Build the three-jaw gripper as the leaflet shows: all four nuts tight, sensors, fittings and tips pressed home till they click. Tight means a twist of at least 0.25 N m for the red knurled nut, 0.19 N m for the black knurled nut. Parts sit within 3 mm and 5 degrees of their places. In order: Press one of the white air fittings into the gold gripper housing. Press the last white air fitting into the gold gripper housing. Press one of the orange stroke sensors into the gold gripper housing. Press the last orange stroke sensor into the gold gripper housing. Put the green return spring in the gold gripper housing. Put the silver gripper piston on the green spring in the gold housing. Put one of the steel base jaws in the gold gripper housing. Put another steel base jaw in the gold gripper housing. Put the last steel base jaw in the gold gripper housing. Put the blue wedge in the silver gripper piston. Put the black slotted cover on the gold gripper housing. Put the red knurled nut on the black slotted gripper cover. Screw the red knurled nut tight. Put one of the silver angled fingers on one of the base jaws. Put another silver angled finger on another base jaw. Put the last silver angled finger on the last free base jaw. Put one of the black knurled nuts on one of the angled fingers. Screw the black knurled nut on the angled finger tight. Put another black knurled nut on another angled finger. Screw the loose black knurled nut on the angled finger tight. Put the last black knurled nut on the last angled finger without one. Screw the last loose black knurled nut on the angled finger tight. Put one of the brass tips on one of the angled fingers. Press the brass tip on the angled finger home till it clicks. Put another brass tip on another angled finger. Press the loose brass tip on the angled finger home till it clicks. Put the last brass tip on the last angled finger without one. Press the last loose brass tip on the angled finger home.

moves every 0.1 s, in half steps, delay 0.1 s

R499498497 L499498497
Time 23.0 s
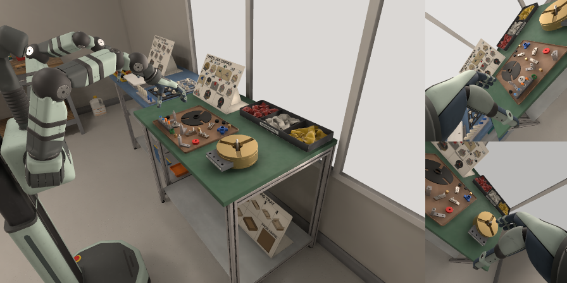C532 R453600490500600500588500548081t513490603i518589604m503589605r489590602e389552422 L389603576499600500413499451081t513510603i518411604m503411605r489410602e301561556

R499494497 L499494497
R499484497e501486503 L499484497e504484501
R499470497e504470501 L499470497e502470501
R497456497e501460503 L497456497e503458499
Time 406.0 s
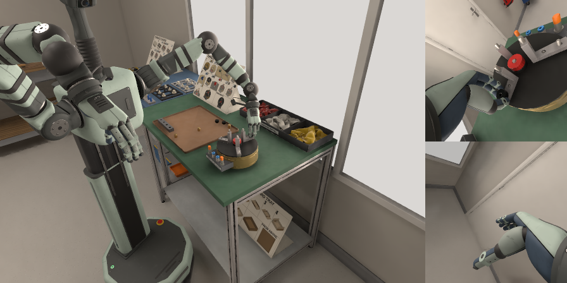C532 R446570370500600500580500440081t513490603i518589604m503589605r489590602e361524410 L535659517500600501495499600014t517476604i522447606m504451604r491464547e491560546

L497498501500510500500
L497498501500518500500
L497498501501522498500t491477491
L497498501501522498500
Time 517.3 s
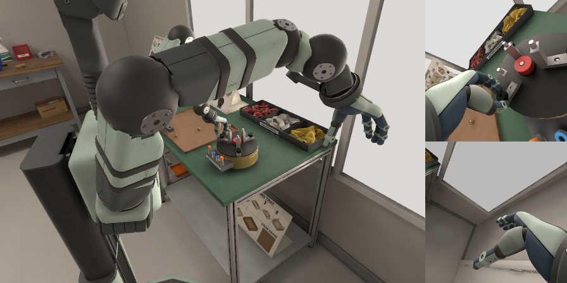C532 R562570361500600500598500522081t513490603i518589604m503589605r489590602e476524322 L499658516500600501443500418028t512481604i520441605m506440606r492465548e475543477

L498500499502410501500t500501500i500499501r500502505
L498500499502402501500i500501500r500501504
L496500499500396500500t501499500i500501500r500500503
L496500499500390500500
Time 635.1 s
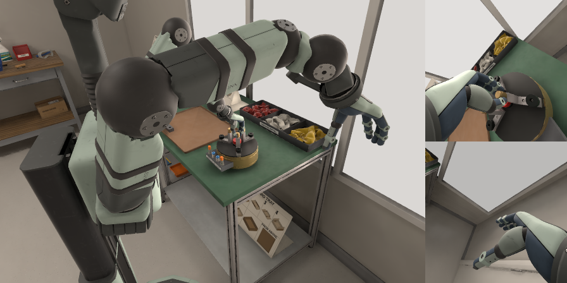C532 R562570360500600500598500522081t513490603i518589604m503589605r489590602e476524322 L517647498500600501425501434008t513472604i520450605m505452605r491464547e470535470

Lt500491497i499505498m500504498
Lt500497499i499502499m500501499
L496504501t500501500i500499500m500499500
L496502501
L496498501t500501500i500499500m500499500
L497486501t500501500i500499500m500499500
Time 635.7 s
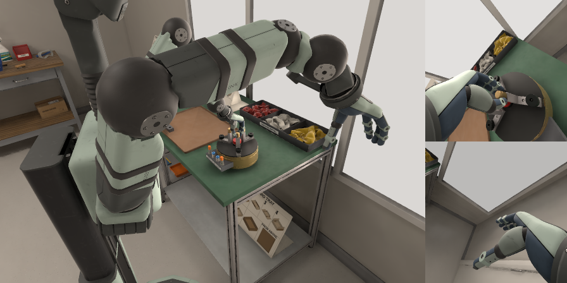C532 R562570360500600500598500522081t513490603i518589604m503589605r489590602e476525322 L517647498500600501425500434011t512473604i521449605m505451605r491464547e470535470

L498476499t500503500i500497500m500497500
L501476503498502499500t500506500i500493500m500493500r500501502
L504482506t500506500i499494500m500493500r500502505
L505490504499500502500t500503500i499496500r500502506
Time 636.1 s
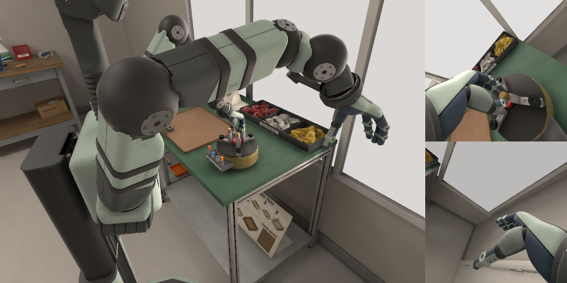C532 R562570360500600500598500522081t513490603i518589604m503589605r489590602e476525322 L517643498500600500425500434017t512476604i521446605m505447605r491464547e467533470

L502496501i499499500m501498500r500501505
L500498500500500500500r500500504
L498498499
hold
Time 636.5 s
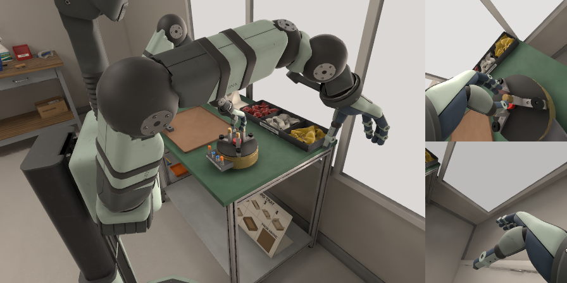C532 R562570361500600500598500522081t513490603i518589604m503589605r489590602e476525322 L518642499499600500425499434024t512479604i520442605m505443605r491466554e466532470

L501498503r500500501
L504498506501500498500
L506500506
L509500505
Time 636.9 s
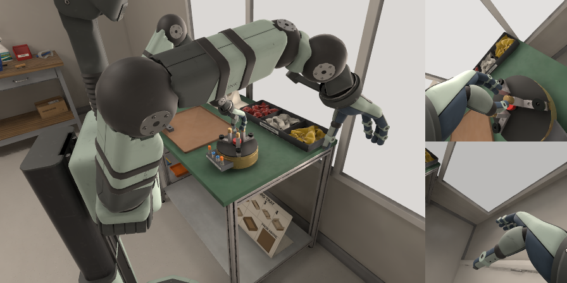C532 R562570360500600500598500522081t513490603i518589604m503589605r489590602e476524322 L518642499500600500425500434024t512479604i520442605m506443605r491466555e467532470

L509498505501498498500
L503500503
L499506502
L497510501
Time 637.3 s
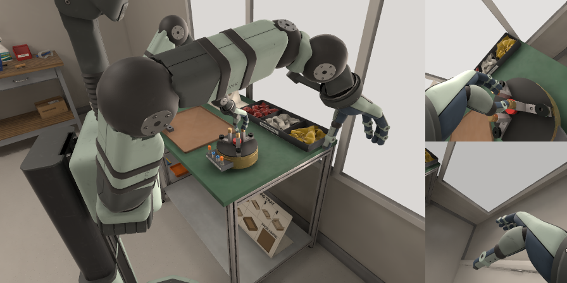C532 R562570360500600500598500522081t513490603i518589604m503589605r489590602e476524322 L520642501501600500425501433024t512479604i520442605m506443605r491466555e468533470

L496514501
L497518501
L497522501
L497520501t500499501
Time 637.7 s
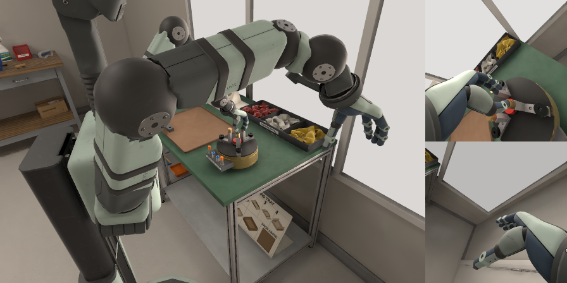C532 R562570360500600500598500522081t513490603i518589604m503589605r489590602e476525322 L520643500501600500425501433025t513480604i520442605m506443605r491466555e469534471

L497500501
hold
hold
L496502501
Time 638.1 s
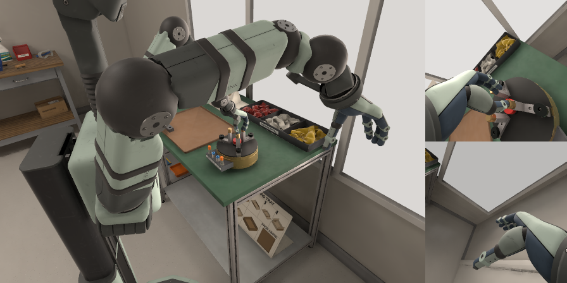C532 R562570360500600500598500522081t513490603i518589604m503589605r489590602e476525323 L521643501500600500425500433024t513479605i520442605m506443605r491466555e469534471

hold
Lt500499499
Lt500501499i500499500m500498500
L497500501t500503499i500497500m500497500
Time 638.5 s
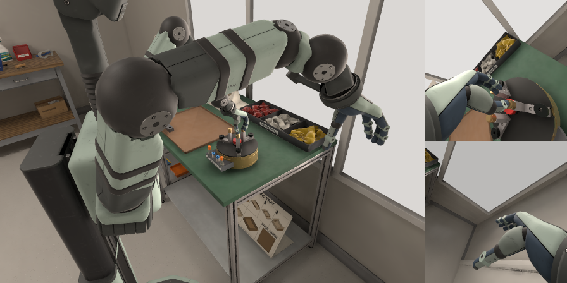C532 R562570360500600500598500522081t513490603i518589604m503589605r489590602e476525322 L520643501500600500425501433024t513479605i520442605m506443605r491466555e469534471

L497496501t500504500
L496490501
L496484499t500501500
L496478499
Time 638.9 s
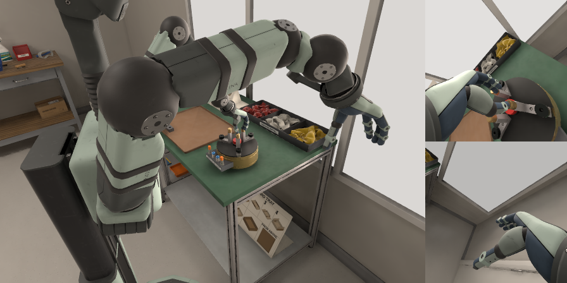C532 R562570361500600500598500522081t513490603i518589604m503589605r489590602e476525322 L520643501500600500425500433030t513482604i520439605m506440605r491466555e468534471

L496472499500502500500
L496464499
L496456499500502500500
L494442498500506500500
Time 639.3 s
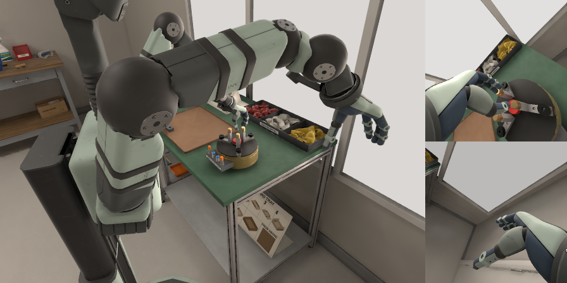C532 R562570360500600500598500522081t513490603i518589604m503589605r489590602e476524322 L520637501500600500425500434030t513482604i520439605m506440605r491466555e464530469

L493430496500508500500
L493428496500506500500
L492434497500506500500
L494446498502506501500
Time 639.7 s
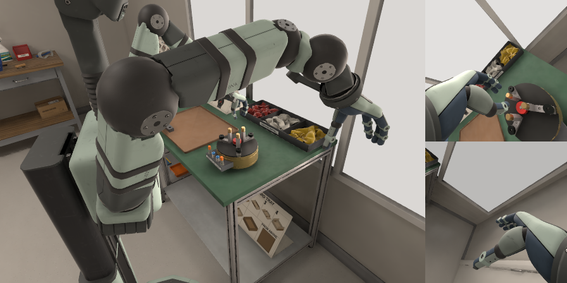C532 R562570361500600500598500522081t513490603i518589604m503589605r489590602e476525322 L519623500500600500422500437030t513482604i520439605m506440605r491466555e453524466

L494462498
L496486499500502500500
L498504499
hold
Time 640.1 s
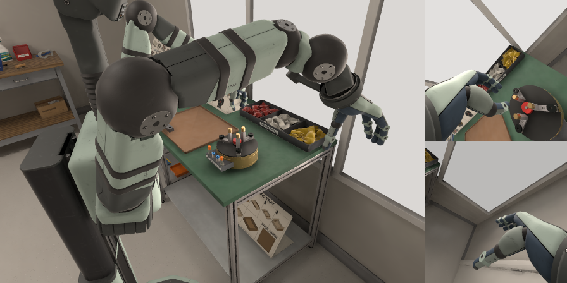C532 R562570360500600500598500522081t513490603i518589604m503589605r489590602e476525323 L518615499500600501420501440030t513482604i520439605m506440605r491466555e447521463

hold
L496500499500502500500
hold
L496498499500500500500
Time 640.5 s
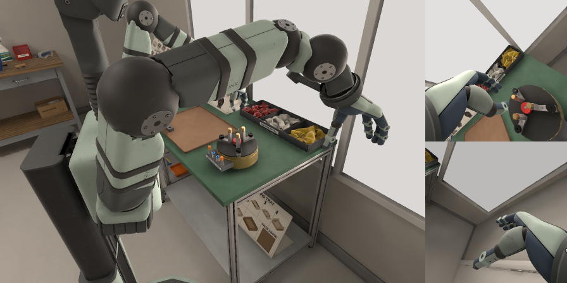C532 R562570361500600500598500522081t513490603i518589604m503589605r489590602e476525322 L518616499500600501419500441030t513482604i520439605m506440605r491466555e447521464

hold
hold
hold
hold
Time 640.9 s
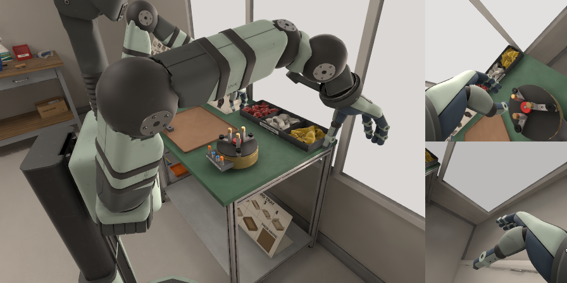C532 R562570360500600500598500522081t513490603i518589604m503589605r489590602e476525322 L518616499500600501420500441030t513482604i520439605m506440605r491466555e447521464

hold
hold
hold
hold
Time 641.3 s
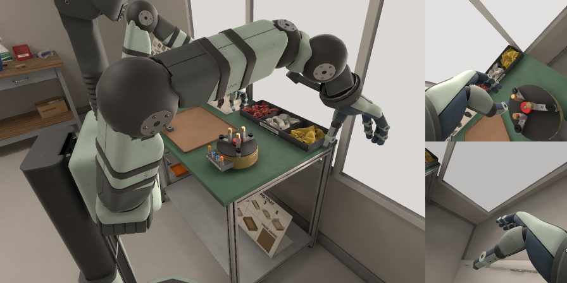C532 R562570360500600500598500522081t513490603i518589604m503589605r489590602e476525323 L518616499500600501420500441030t513482604i520439605m506440605r491466555e447521464

done
